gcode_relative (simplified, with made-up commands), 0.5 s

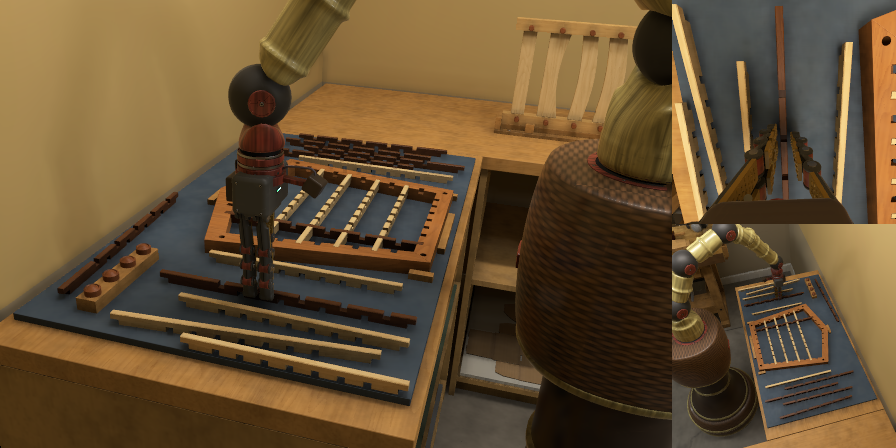R 551 299 44, -1 0 -100, 8 -100 0, 19. Base. Camera 181 1062 537, 29 -86 -42, -94 -34 4

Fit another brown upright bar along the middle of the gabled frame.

G91 G1 X-0.1 Y-0.2 Z-2.9
